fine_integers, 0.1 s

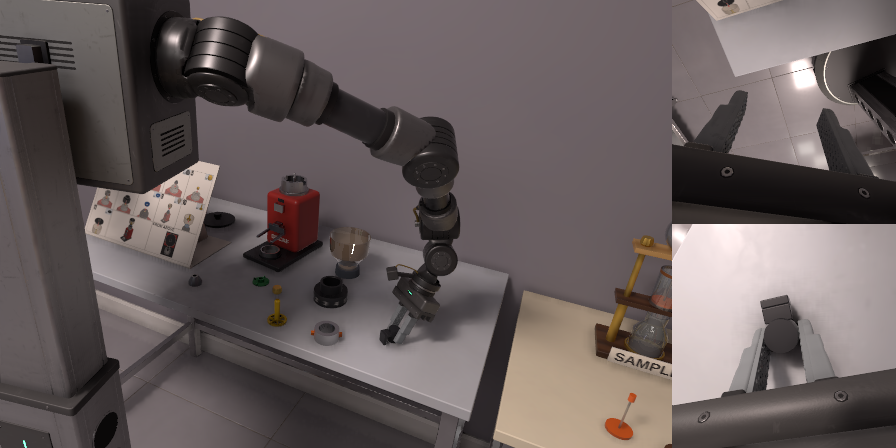R 298 -559 19, -24 34 -91, 82 57 0, 27. L 400 331 346, 0 0 -100, -65 -76 0, 66. Base. Camera -619 -575 703, 89 17 -42, 22 -97 6
29838,-55898,1886,-12667,-24336,-2748,2697,40044,33070,34581,29435,-10871,27,6646,0,0,0

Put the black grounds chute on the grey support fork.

29848,-55906,2470,-12664,-24344,-2756,0,40047,33063,34583,29431,-10870,27,6646,-2,-1,-2
